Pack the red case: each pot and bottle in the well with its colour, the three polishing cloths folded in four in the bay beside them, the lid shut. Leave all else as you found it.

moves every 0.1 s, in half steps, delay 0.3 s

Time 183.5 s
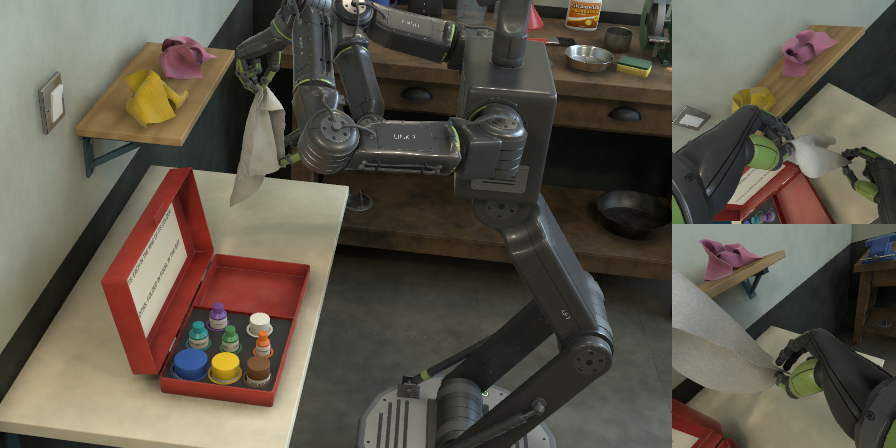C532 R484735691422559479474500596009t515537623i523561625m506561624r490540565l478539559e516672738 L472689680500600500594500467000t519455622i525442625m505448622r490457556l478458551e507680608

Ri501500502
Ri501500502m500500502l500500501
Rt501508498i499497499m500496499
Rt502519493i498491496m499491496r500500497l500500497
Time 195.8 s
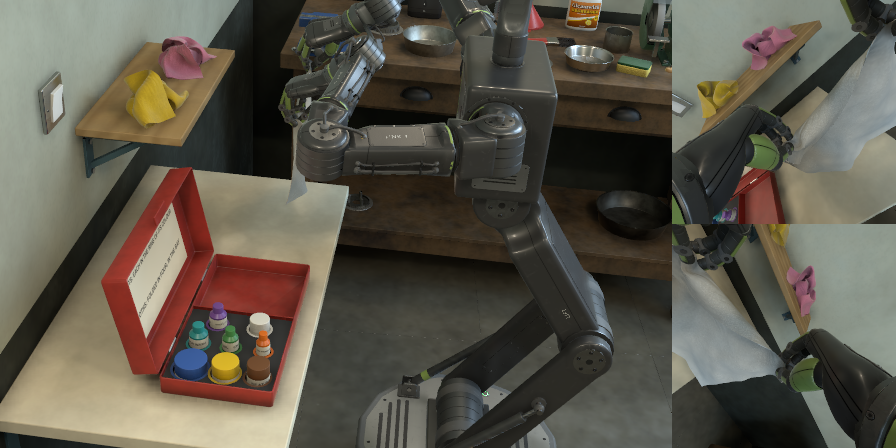C532 R497705749475590536404482479000t516546622i523555624m504551623r490543556l478541551e568656805 L491716699483598504595517475000t519455621i526442625m505449622r490457556l478458551e504690618

R481518501 L480518499
R479518501 L479518501
R477520502 L477520500
R473524501 L473524499e502508494
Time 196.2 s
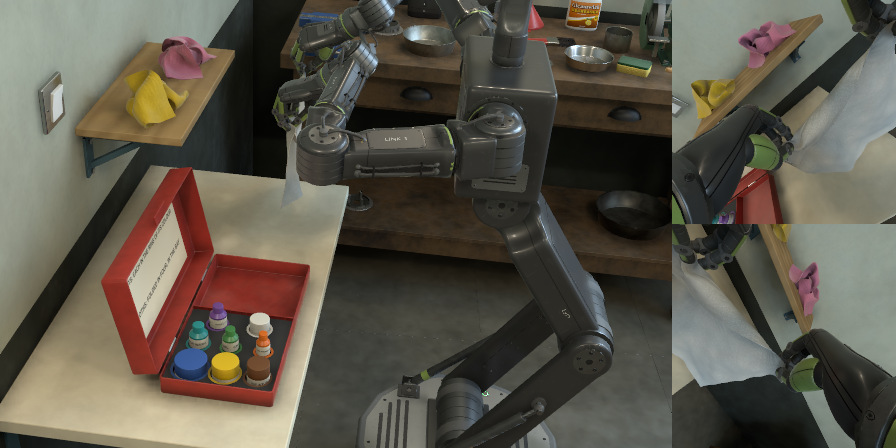C532 R493708750476590536404482479000t516546622i523555624m504551623r490543556l478541551e565657804 L488719699483599504595517475000t519455621i526442625m505449622r490457556l478458551e505692617

R468528502 L469528500
R465530501 L465530501
R464534503 L462534502
R462536502 L462536502
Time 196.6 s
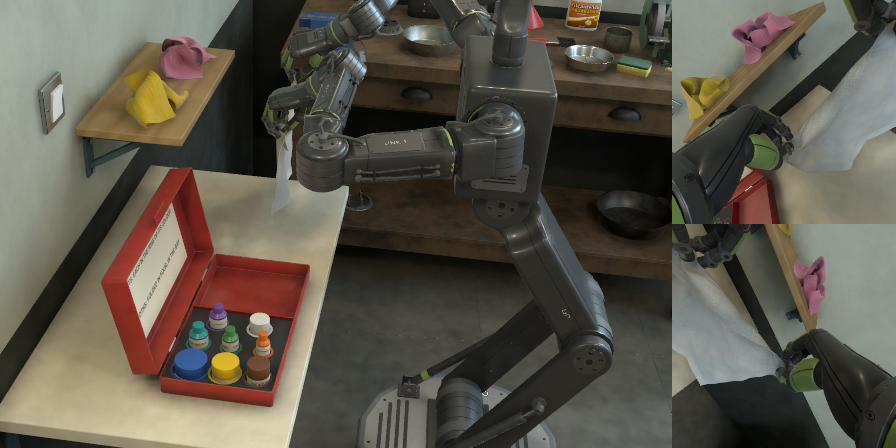C532 R487714751476590536404483479000t516546622i523555624m504551623r490543556l478541551e561659803 L482725700484599504595517475000t519455621i526442625m505449622r490457556l478458551e505694616

R462536502e471508486 L462536502
R462534502 L462536502
R462534502 L460536502
R462536502 L462536502
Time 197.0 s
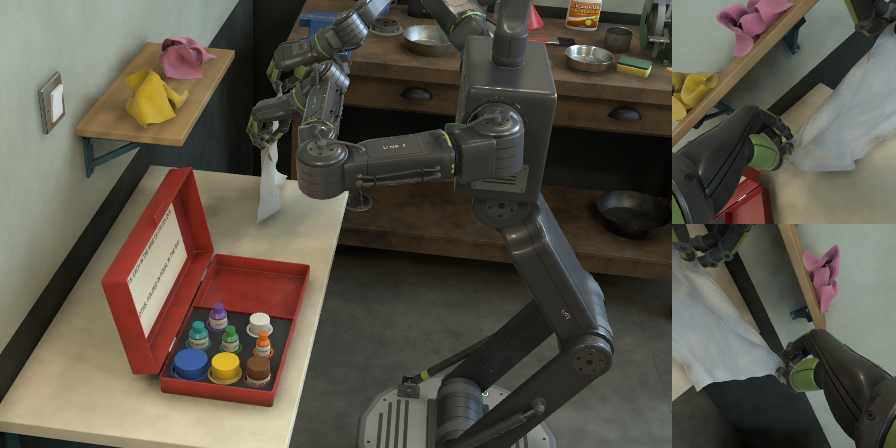C532 R479722752476590536404483479000t516546622i523555624m504551623r490543556l478541551e556662801 L473732701484599504595517476000t519455621i526442625m505449622r490457556l478458551e505698615

R462536502 L462536502499500502500
R462536502 L462536502
R462534502 L460536502e501514513
R462534502 L463534500e501512511
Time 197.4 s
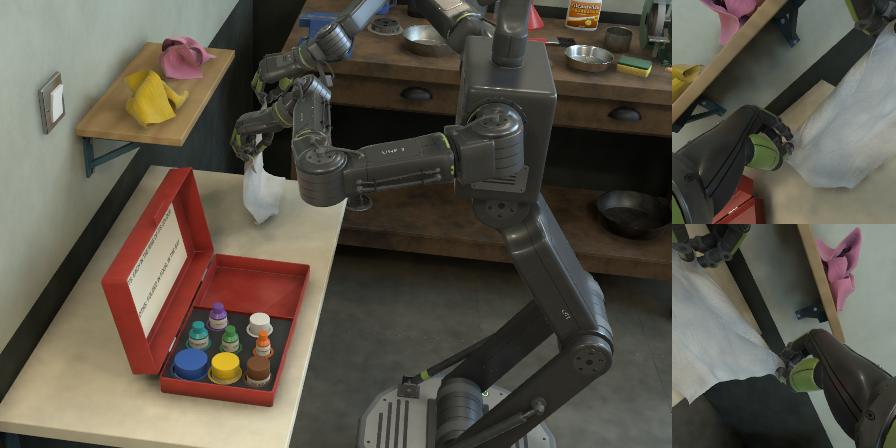C532 R470730753476590536404483479000t516546622i523555624m504551623r490543556l478541551e549664798 L464741702484599504595517476000t519455621i526442625m505449622r490457556l478458551e506702616

R466530501 L466530501e501510511
R473524501 L473524501
R481516501 L482516499
R490510499 L488510499
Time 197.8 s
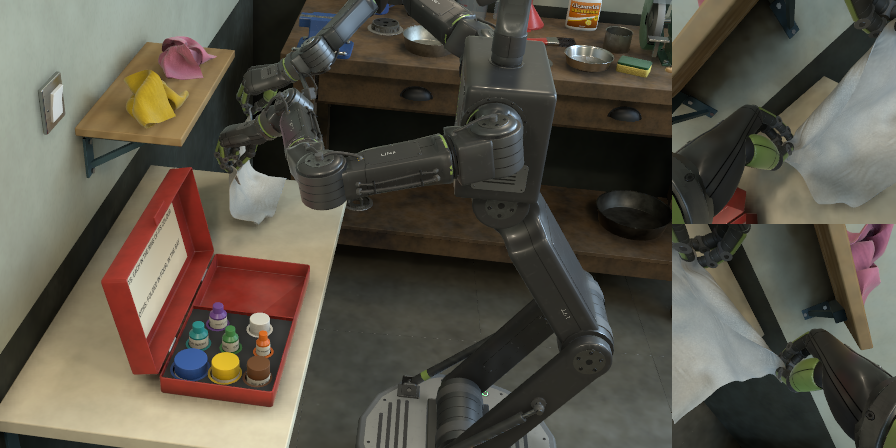C532 R462737753476590536404483479000t516546622i523555624m504551623r490543556l478541551e543668795 L457748703483599504595517475000t519455621i526442625m505449622r490457556l478458551e506706619

R496502499
hold
hold
hold
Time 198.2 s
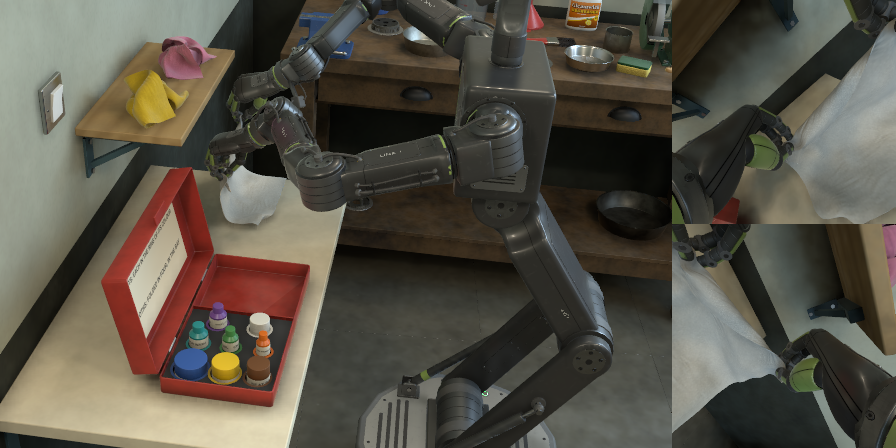C532 R457742754476590536404483479000t516546622i523555624m504551623r490543556l478541551e540671793 L451753703483598504595517475000t519455621i526442625m505449622r490457556l478458551e506707621

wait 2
R501498498 L501500498
R501502498498502499500 L499504498
R501504496498504499500 L497508497
R499506496496506499500 L495512497
R497510497494506500500 L493516496
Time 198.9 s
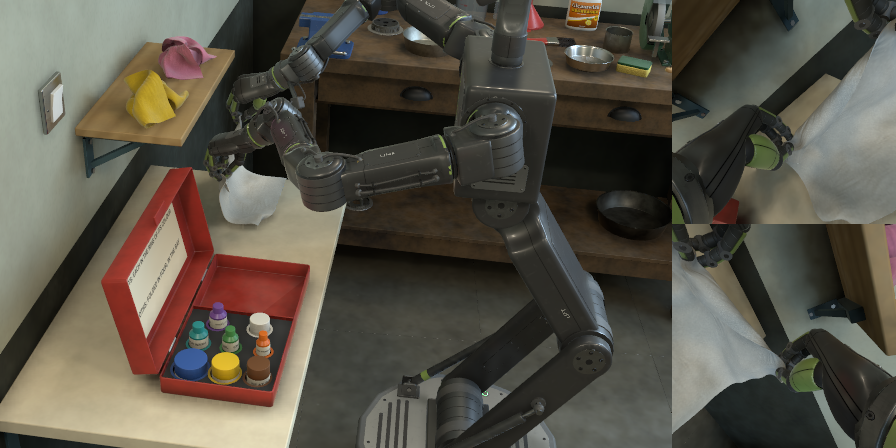C532 R456743754475590536404482479000t516546622i523555624m504551623r490543556l478541551e540671793 L450754703483598504595518476000t519455621i526442625m505449622r490457556l478458551e506707621

R497512497494506500500 L491518495
R501512496494508500500 L495518497
R508514494494508500500 L497516495
R514516493492508500500 L504514493500500500500
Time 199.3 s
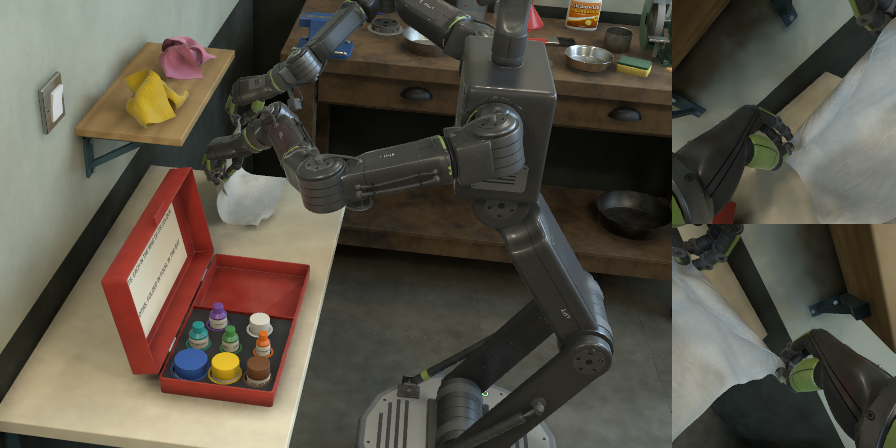C532 R456745754477591534403482483000t516546622i523555624m504551623r490543556l478541551e539673792 L449757703483598504595517475000t519455621i526442625m505449622r490457556l478458551e506709621

R521518493492508500500 L510512492501500498500
R527518493494508500500 L517510492
R529518491494508500500 L519508491499500498500
R532522490492508498500 L521506491499500496500
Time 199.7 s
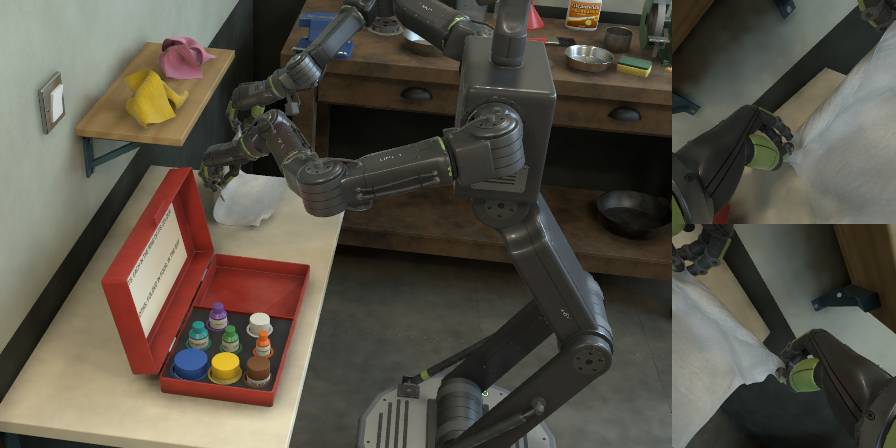C532 R456749753479593530402482490000t516546622i523555624m504551623r490543556l478541551e538675793 L448761702483598504595517475000t519455621i526442625m505449622r490457556l478458551e507711621

R534522490492508498500 L522506489
R536522491494508500500 L523506490499500498500
R538524490494508500500 L527506491499500498500e501498490
R538524492494508500500 L532506490499500496500
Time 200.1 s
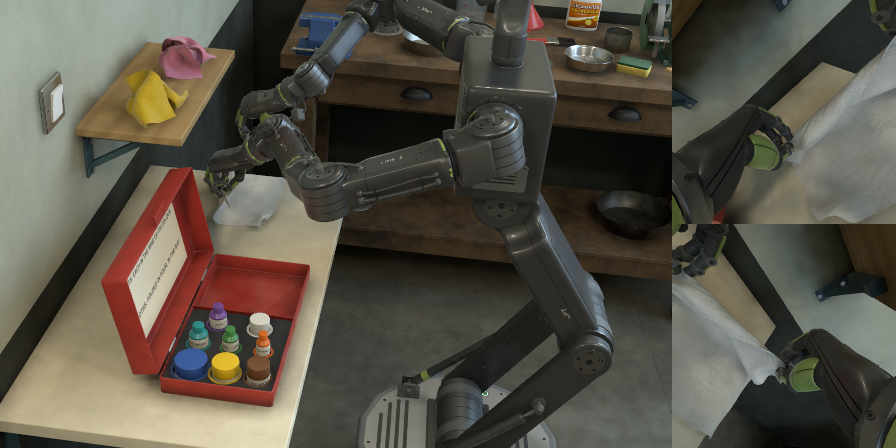C532 R461753752481594527402481496000t516546622i523555624m504551623r490543556l478541551e539678794 L451763701485599504596516475000t519455621i526442625m505449622r490457556l478458551e508712620

R538524492494508500500 L530504489
R534520490494506498500 L527504491
R529518491494506498500e500508500 L525504492499500498500
R522512494 L519502493
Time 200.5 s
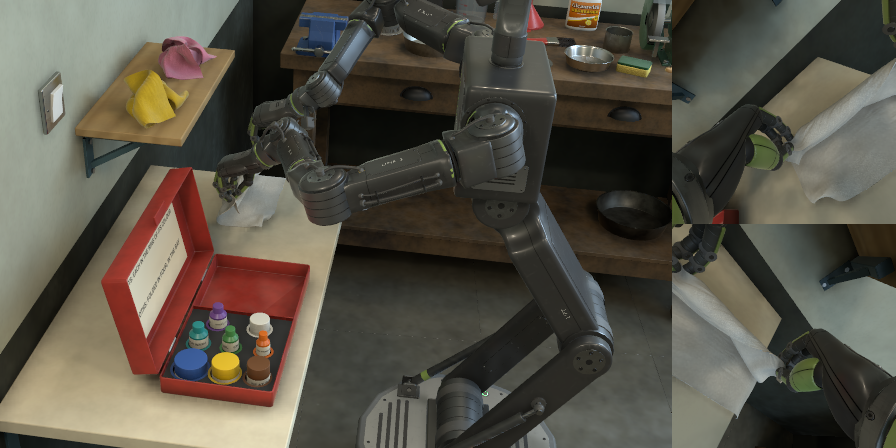C532 R469758750483596523402482503000t516546622i523555624m504551623r490543556l478541551e540682796 L456765700487599503596513475000t519455621i526442625m505449622r490457556l478458551e508713617

R516506494498502499500 L512500495501500498500
R507500498498502499500
R502500499
hold
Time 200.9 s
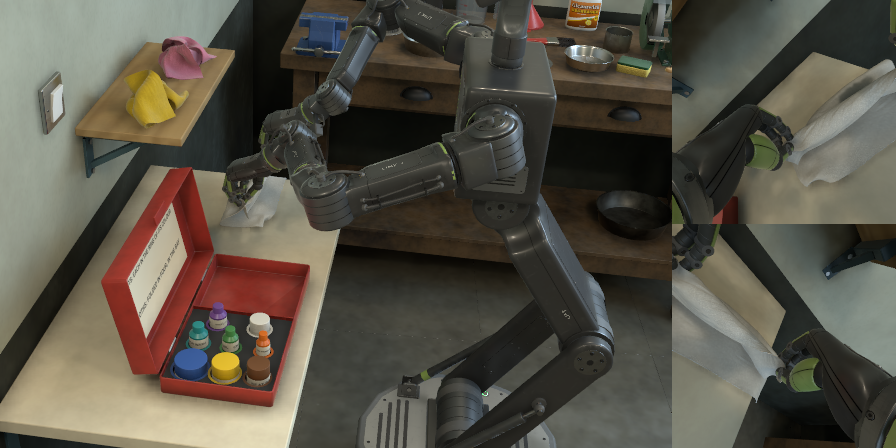C532 R476764748484597520402482508000t516546622i523555625m504551624r490543556l478541551e541685797 L462766698489599502596511475000t519455621i526442625m505449622r490457556l478458551e509714615

hold
hold
R505498497 L505498497
R505502497500502500500 L507500498
R509506498 L507502496499498498500
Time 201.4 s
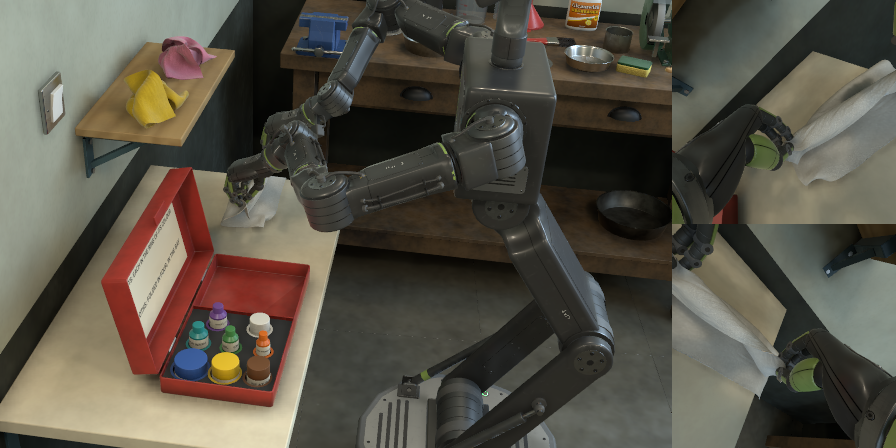C532 R477764748485597519402483510000t516546622i523555625m504551624r490543556l478541551e541685797 L462766698490599503596511475000t519455621i526442625m505449622r490457556l478458551e509714614

R511510497498504501500 L509504496499498496500
R513514497498506501500 L513504497499498496500
R513516497498506501500 L515506498499498496500
R513514497498504501500 L513506497499496496500
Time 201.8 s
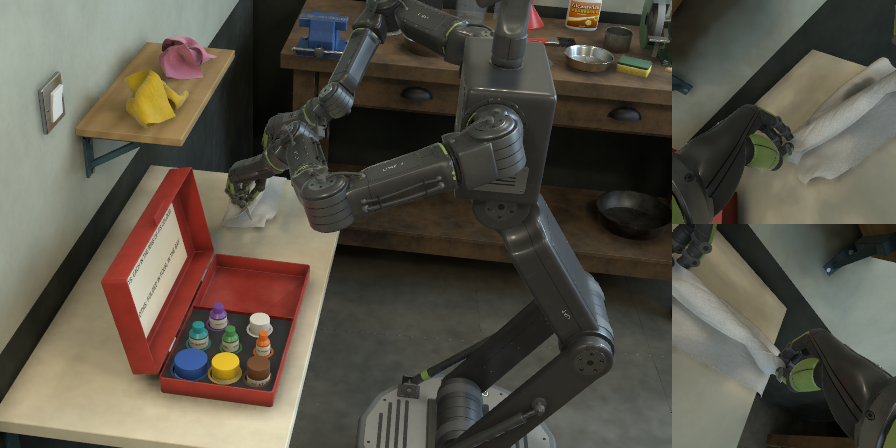C532 R478765748485597519402483511000t516546622i523555625m504551624r490543556l478541551e541686797 L463767697491600502597509476000t519455621i526442625m505449622r490457556l478458551e509714614

R511514497496504501500 L509508496
R507512498498504499500 L505508497499498496500
R504512499498504499500 L501510498
R502510499 L496508499499498496500
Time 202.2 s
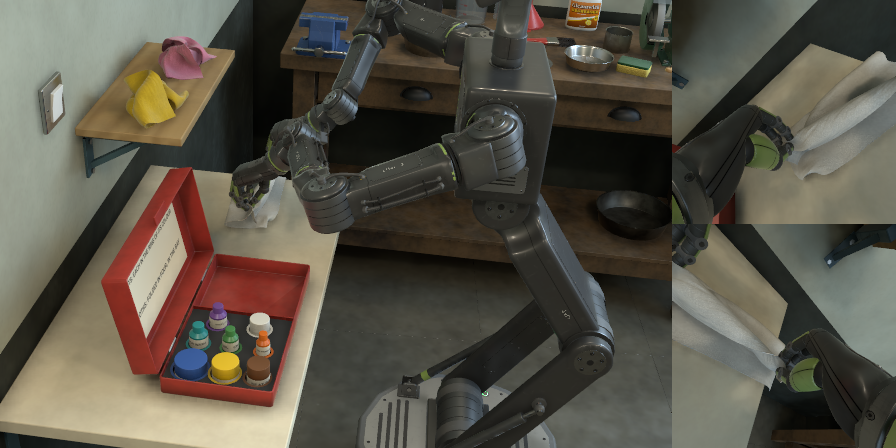C532 R480769748485597517403482515000t516546622i523555625m504551624r490543556l478541551e541688797 L466768697494600501597506478000t519455621i526442625m505449622r490457556l478458551e509715615

R500508500498502501500 L494510498
R501508498498502501500 L494510500501498498500e500498508
R501508498498502501500 L494510500501498498500
R501508498 L492506498499500498500
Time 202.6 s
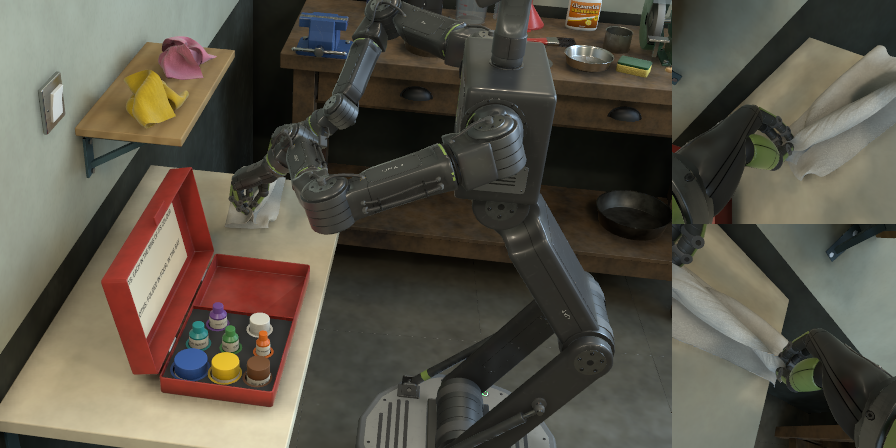C532 R481772748485598516403483517000t516546622i523555625m504551624r490543556l478541551e540690797 L466771697497600500598503479000t519455621i526442625m505449622r490457556l478458551e509716616

R500508500498502499500 L495508497499500498500
L496504499
R502500499 L500502500501500498500
R503500497 L501500498
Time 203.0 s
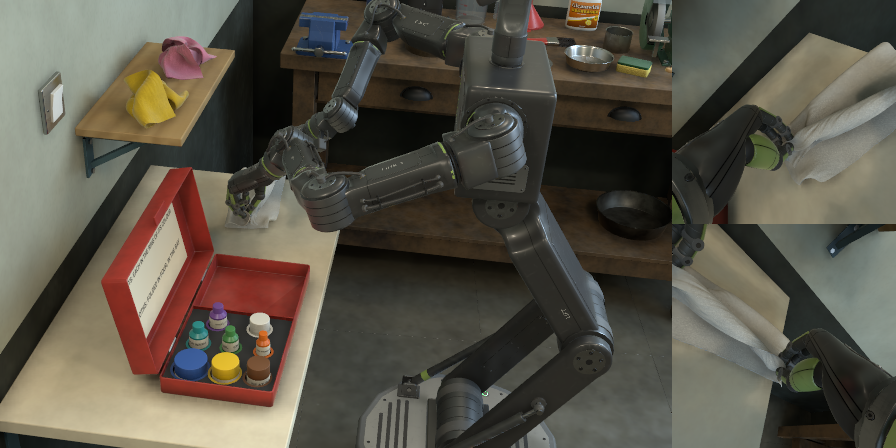C532 R480774748485598515403482519000t516546622i523555625m504551624r490543556l478541551e540692796 L464773697499600500598501480000t519455621i526442625m505449622r490457556l478458551e509716617

hold
hold
hold
Rt503524487i497486494m501489494l500500501 Lt500477488i495516494m500508496
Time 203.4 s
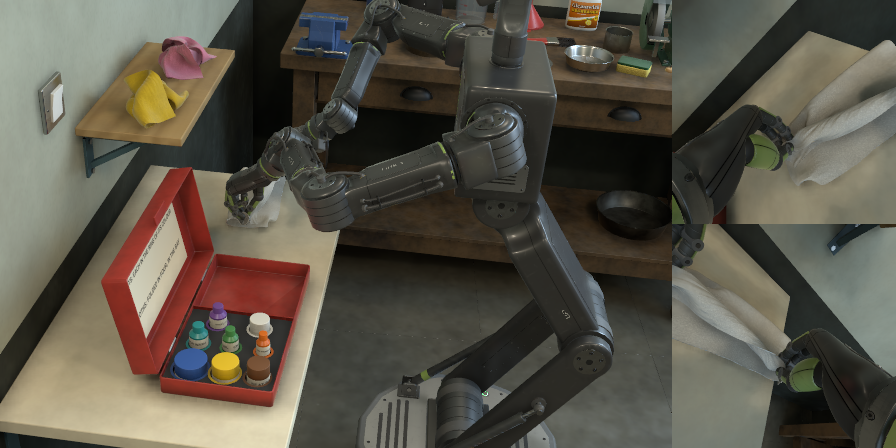C532 R480775748485598514403483520000t516546622i523555625m504551624r490543556l478541551e540692796 L463774697500600500598500480000t519455621i526442625m505449622r490457556l478458551e509716618

Rt501511494i498492497m501496497r500500503l500500503 L502498499t498489496i496510497m501503500r500501502l500500502
R502498499t499496501i500499500m502504501r500496506l501498507 Lt497503501i498504499m501497502r500501505l501502504
Rt499491502i500501501m503507502r500496507l500499505 Lt496508503i500502500m501494503r500502506l501502507
Rt498487503i500504501m502510502r500498506 L505498497t495512503i500499500m501491503
R505498497t498488501i500504500m501508501r500501503l500500502 Lt496511502m501492502r500500502l500501504
R507496498i500505500m500506500r500500502 L505498497t499508500i500495500m501494500r500500502
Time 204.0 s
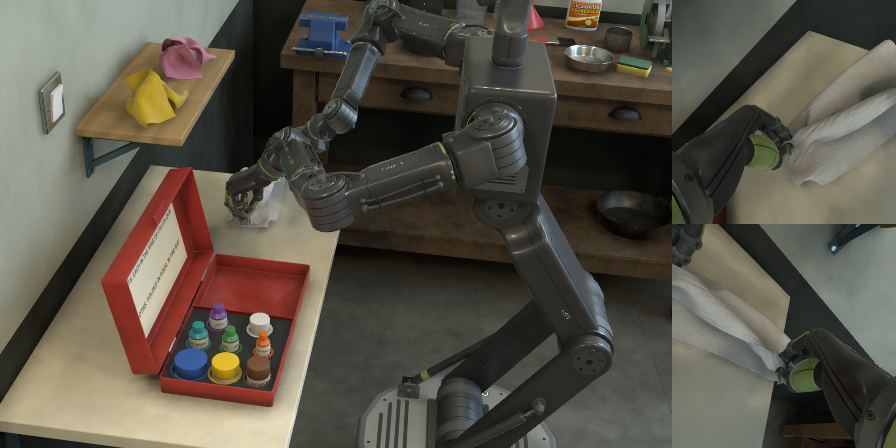C532 R480775748485598514403483520000t517545622i523556625m505551624r490542559l478541554e540692796 L463774697500600500598500480000t519456622i524441625m506448623r490458558l478459553e509716618

R507496498t500497500m500502500r500500501 L507498498t500503500i500497500m500497500r500500502
R507498498t500497500i500504500m500503500r500500501 L509500498t501503500i500495500m500497500r500500502
R507498498t500498500l501499501 L509500498i500497500r500500502
R507498498t500496500i500505500m500504500 L507498498t500504500i500495500m500496500
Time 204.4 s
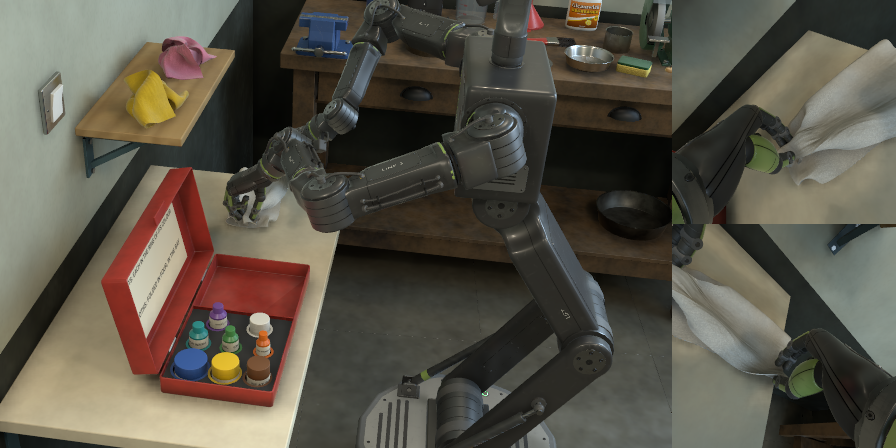C532 R481775748486598514403483520015t515532624i524560625m507562625r490540565l478540558e540692796 L464774697500600500598500480014t514468625i524440625m507438626r490459563l479461559e509717618

R507496498 L507498498i500497500r500501501
R509498498t500495500i500505500m500505500 L507498496t500505500i500495500m500495500
R509498498 L507500496
R507498498t500495500i500504500m500505500 L507500498t500505500i500495500m500495500
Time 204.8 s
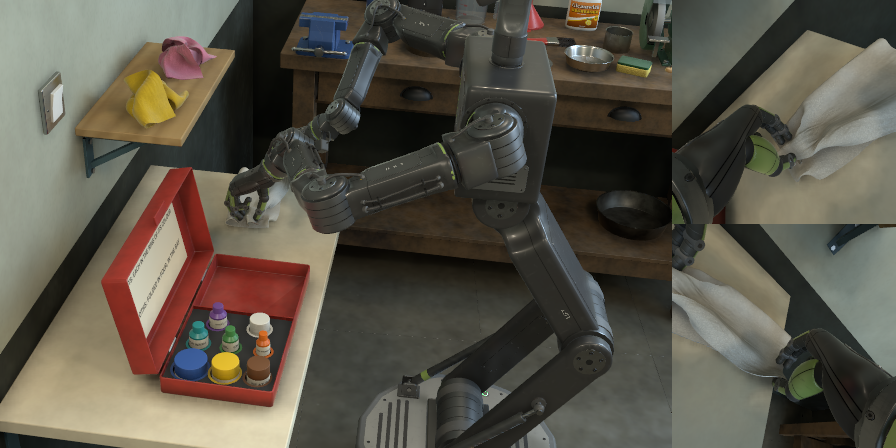C532 R482775748485598514403483520022t515528625i524565625m507565625r490540566l479539559e540693797 L465774697500600500598500480022t515471625i524435625m507435626r490459566l479461560e509717617

R507498498i500503500 L507498498i500497500
R507494498 L507496498i500498500
R507490498i500501500 L507492498i500499500
R504482499t500499500i500501500m500501500 L507484496t500501500i500499500m500499500
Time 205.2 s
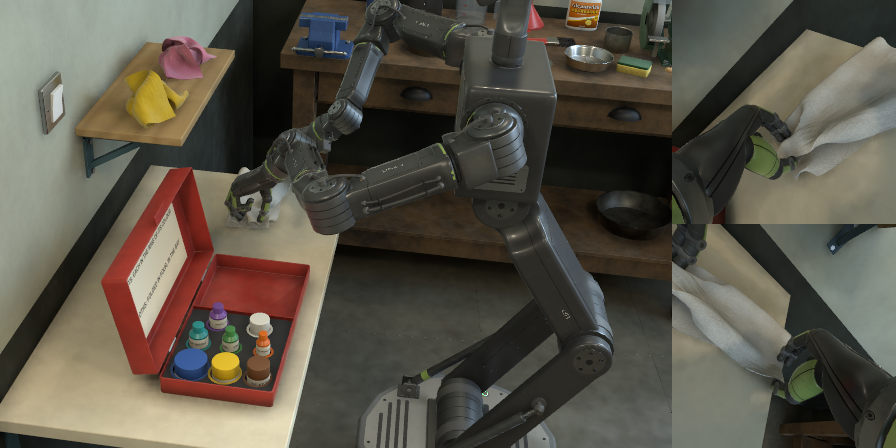C532 R483775747485598514403483520032t515523624i524570625m507570625r490540566l479539560e541693797 L466775697500600500598500480032t515476625i524430625m507430626r490460566l479461560e510717617

R504474499 L505474495
R504466501t500498500i500501500m500501500 L503466495t500502500i500499500
R501458502i500501500 L503460495
R501456502i500501500m500501500 L503456495i500499500m500499500e493476494
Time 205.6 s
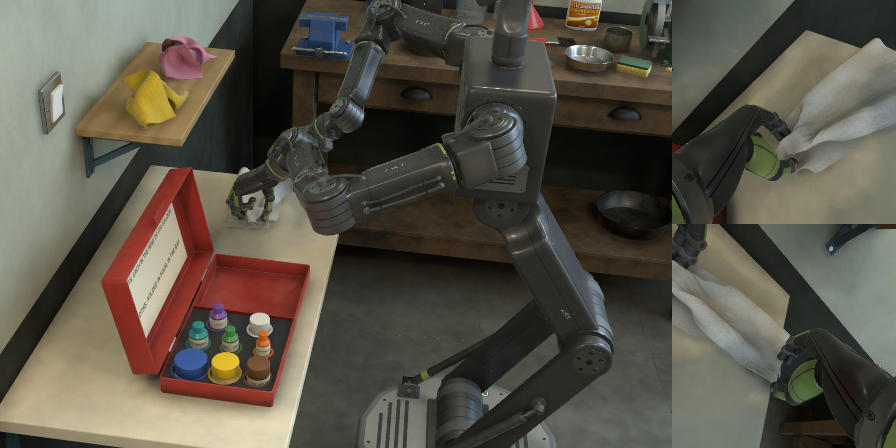C532 R484774747485598514403483520036t515521625i524572625m507572625r490540566l479539560e542692798 L467774697500600500598500480036t515478625i524427625m507427626r490460566l479461560e509717616

R500454500i500501500 L503456495e493476494
R502458501 L504458493e494476492
R502462501 L503462495
R502470501 L503470495
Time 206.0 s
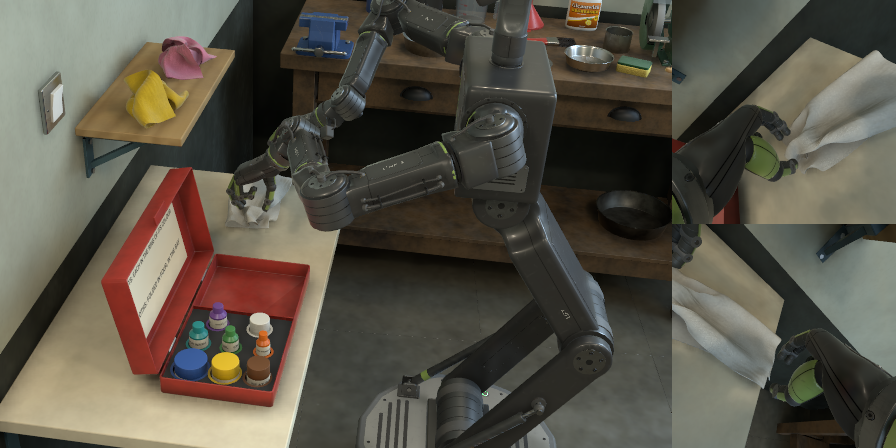C532 R485765748485598514403483520039t514520624i524574626m507574625r490540566l479539560e544688800 L468766696500600500598500480039t514480625i524426625m507426626r490460566l479461560e508713615

R500478500 L503480497
R501488498 L502488499
L501494498
R502496499
